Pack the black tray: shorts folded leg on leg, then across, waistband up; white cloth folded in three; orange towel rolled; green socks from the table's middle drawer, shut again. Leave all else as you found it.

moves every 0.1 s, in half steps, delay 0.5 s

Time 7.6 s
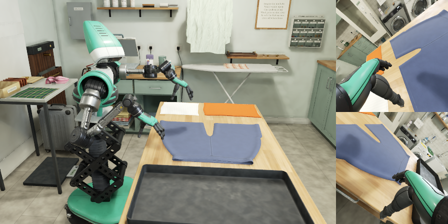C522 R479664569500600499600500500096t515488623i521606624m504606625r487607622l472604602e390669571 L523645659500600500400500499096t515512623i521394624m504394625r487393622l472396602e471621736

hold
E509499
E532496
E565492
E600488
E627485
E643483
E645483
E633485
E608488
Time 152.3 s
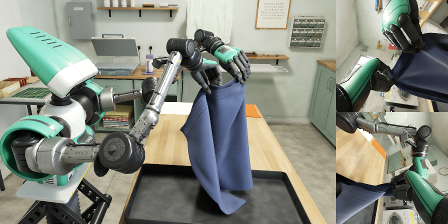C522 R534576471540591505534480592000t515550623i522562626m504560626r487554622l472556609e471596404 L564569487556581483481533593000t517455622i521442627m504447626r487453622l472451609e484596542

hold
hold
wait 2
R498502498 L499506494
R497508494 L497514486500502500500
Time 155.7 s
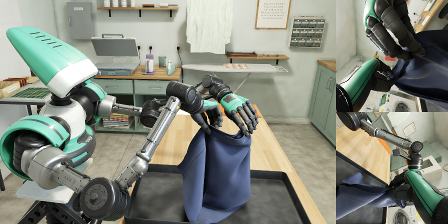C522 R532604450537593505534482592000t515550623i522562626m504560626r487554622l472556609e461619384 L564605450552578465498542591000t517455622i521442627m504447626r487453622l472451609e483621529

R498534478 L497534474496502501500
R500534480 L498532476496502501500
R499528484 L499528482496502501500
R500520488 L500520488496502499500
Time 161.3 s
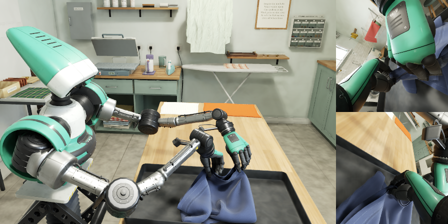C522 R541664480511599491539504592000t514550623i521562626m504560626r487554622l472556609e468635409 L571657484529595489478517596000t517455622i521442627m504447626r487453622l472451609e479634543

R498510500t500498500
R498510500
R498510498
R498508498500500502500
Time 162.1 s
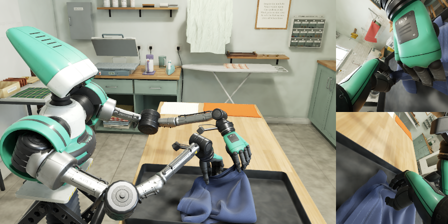C522 R540668480511599491540504591031t515524624i521570625m504570625r487570622l472571609e467637409 L571657484529595489478517596000t517455622i521442627m504447626r487453622l472451609e479634543

R500484498500502500500t500497500i500503500m500503500r500504500l500504500
R498468498502502502500t500491500i500508500m500508500r500509500l500509500
R496452499504504501500t500486500i500514500m500514500r500512500l500514500
R493448497504504501500r500511500
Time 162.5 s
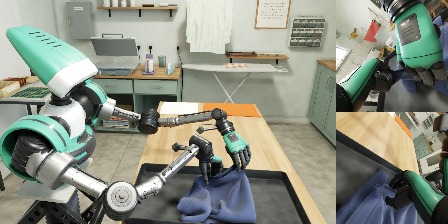C522 R540669480510599491540504591031t515524624i521570625m504570625r487570622l472571609e466637409 L571657484529595489478517596000t517455622i521442627m504447626r487453622l472451609e479634543

R493454493504510501500t500493500
R490468492507514503500l500502500
R485480486506522501500
R480486481506526501500
R473488475506530501500e480508459
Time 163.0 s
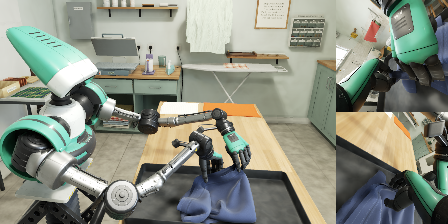C522 R540663480509599493542503591052t515514624i521580626m504580625r487580622l472583609e467635408 L571657484529595489478517596000t517455622i521442627m504447626r487453622l472451609e479634543

R470488469506530501500
R465490464506530499500
R462492462506530499500
R460492459506530501500
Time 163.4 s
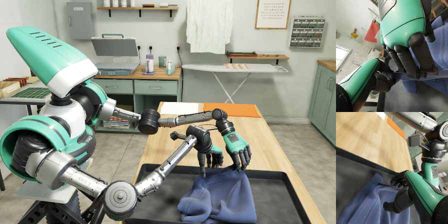C522 R538657478508600495550500586060t515509624i521584625m504584625r487584622l472587609e466635405 L571657484529595489478518596000t517455622i521442627m504447626r487453622l472451609e479634543

R460492459506530501500
R458494459506530501500
R458498461506530501500
R461498465506530501500
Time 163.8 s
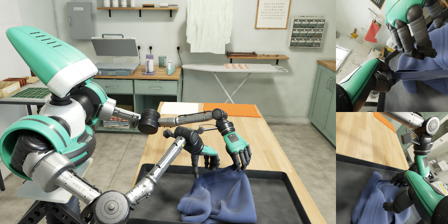C522 R531654472508600499569496572060t515509624i521584625m504584625r487584622l472587609e460638394 L571657484529595489478518596000t517455622i521442627m504447626r487453622l472451609e479634543

R462500469504530501500
R462502472504530497500
R463510476503528493500
R463518478502528491500
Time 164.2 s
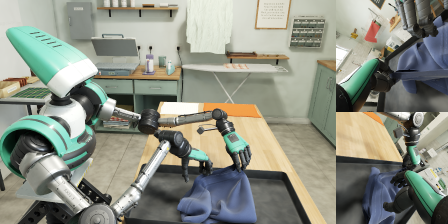C522 R523653463508600502583492555060t515509624i521584625m504584625r487584622l472587609e453641385 L571657484529595489478518596000t517455622i521442627m504447626r487453622l472451609e479634543

R464522480502528491500
R468520484501524494500
R478514490501516496500
R489508496500508498500
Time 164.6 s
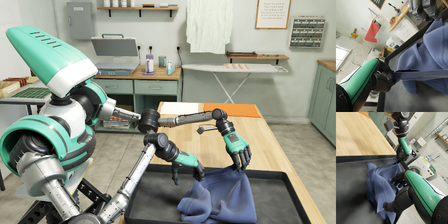C522 R515653457510599504593489536060t515509624i521584625m504584625r487584622l472587609e446643380 L571657484529595489478518596000t517455622i521442627m504447626r487453622l472451609e479634543

hold
hold
R500498500
hold
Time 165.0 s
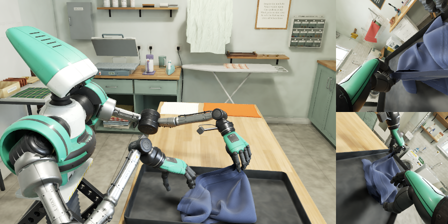C522 R509657454516599503597484520060t515509624i521584625m504584625r487584622l472587609e441645377 L571657484529595489478517596000t517455622i521442627m504447626r487453622l472451609e479634543

R500500500500496500500t500503500i500499500m500499500r500498500l501498500
R504502499500490500500t500508500i500497500m500498500
R506506499500484502500t500503500i500499500m500499500l500498500
R509508496498478502500t500507500i500496500m500498500 L500500500
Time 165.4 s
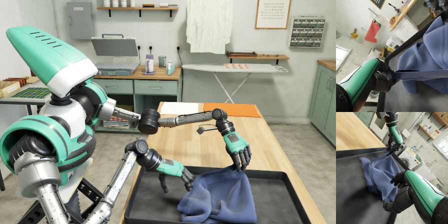C522 R508658453517598503597483517060t515509624i521584625m504584625r487584622l472587609e440646377 L571657484529595489478517596000t517455622i521442627m504447626r487453622l472451609e479634543

R511510496498472502500t500497500i500499500m500499500
R512508498498470502500t500497500
R512510498498472502500i500501500
R512510498498472502500
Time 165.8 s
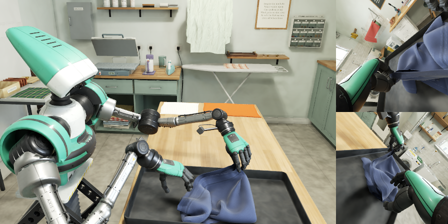C522 R508659453516599504596483523053t515514624i521582625m504583625r487583622l473585609e439646376 L571657484529595489478517596000t517455622i521442627m504447626r487453622l472451609e479634543

R510510498500472502500
R509508496500470502500
R511510496498470502500
R512510498498472502500
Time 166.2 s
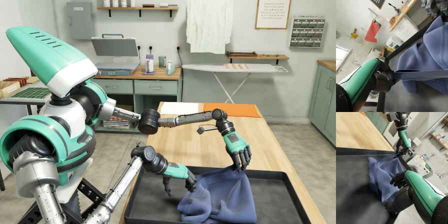C522 R510661453514599505590486541054t515512624i521581625m504582625r487583622l472584609e437643373 L571657484529595489478517596000t517455622i521442627m504447626r487453622l472451609e479634542

R510510500498472502500
R510508498498472502500
R512510498498472502500
R512510498498472502500
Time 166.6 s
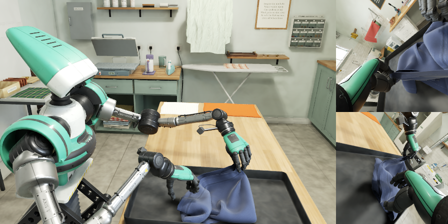C522 R513663452511599506580488559055t515512624i521581625m504582625r487583622l472584609e437642372 L571657484529595489478517596000t517455622i521442627m504447626r487453622l472451609e479634542

R510508498500474502500
R506506499500480502500
R504504499500488502500
hold
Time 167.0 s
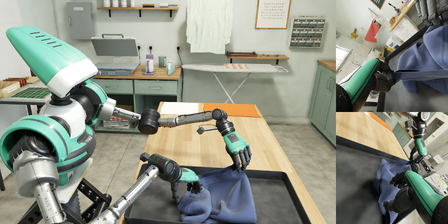C522 R515665452507599507567490574055t515512624i521581625m504582625r487583622l472584609e439641373 L571657484529595489478517596000t517455622i521442627m504447626r487453622l472451609e479634542

hold
hold
R498504500498498500500
R498510500
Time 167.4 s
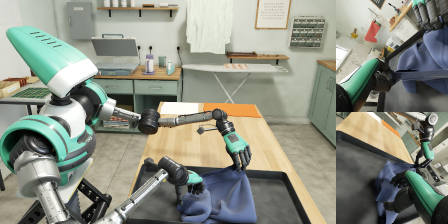C522 R516667451505600507556491583055t515512624i521581625m504582625r487583622l472584609e441641374 L571657484529595489478517596000t517455622i521442627m504447626r487453622l472451609e479634542

R498518502498496500500e502498500
R496522503498494500500
R496522503498494500500
R496522503498494500500
R498522502498494502500
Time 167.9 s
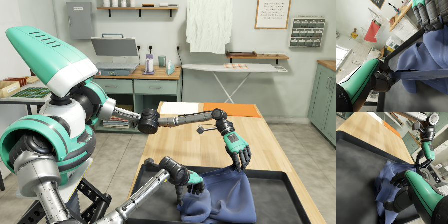C522 R516667451505600507554492584055t515512624i521581625m504582625r487583622l472584609e441641374 L571657484529595489478517596000t517455622i521442627m504447626r487453622l472451609e479634542

R498522502498494502500
R498524502498494500500
R496524503498494500500
R496518503
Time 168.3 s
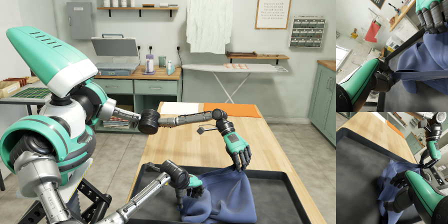C522 R516672452504600506551493586055t515512624i521581625m504582625r487583622l472584609e441642375 L571657484529595489478517596000t517455622i521442627m504447626r487453622l472451609e479634543

R498512500500498500500
R500506500500498500500
hold
Rm501500500
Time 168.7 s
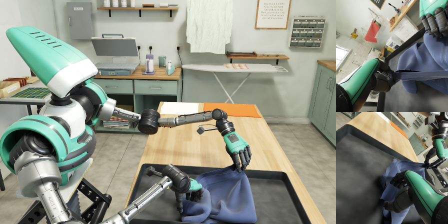C522 R515676452503600505547494588055t515512624i521581625m504582625r487583622l472584609e441643376 L571657484529595489478517596000t517455622i521442627m504447626r487453622l472451609e479634543

hold
hold
R498502500t500504500i500497500m500497500r500497500l500498500
Rt500505500i500495500m500495500r500495500l500496500
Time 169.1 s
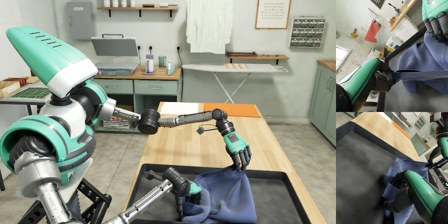C522 R515679452502600505546495589055t515512624i521581625m504582625r487583622l472584609e441644376 L571657484529595489478517596000t517455622i521442627m504447626r487453622l472451609e479634543

Rt500505500i500495500r500495500
R500502500t500504500i500495500m500495500r500495500l500496500
Rt500504500i500495500m500495500r500495500l500496500
Rt500504500i500495500m500495500r500495500l500496500
Rt500504500i500495500m500495500r500495500l500496500
Rt500504500i500494500m500495500r500494500l500496500
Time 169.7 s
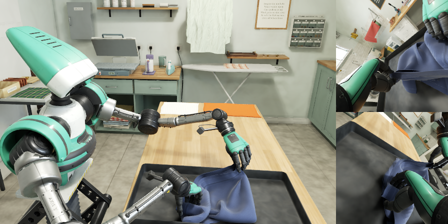C522 R515679453502600505546495589048t515515624i521578625m504579625r487579622l472581609e441644376 L571657484529595489478517596000t517455622i521442627m504447626r487453622l472451609e479634543

Rt500504500i500494500m500495500r500494500l500496500
Rt500504500i500494500m500495500r500494500l500496500
Rt500504500i500494500m500494500r500494500l500495500
Rt500505500i500493500m500494500r500494500l500495500
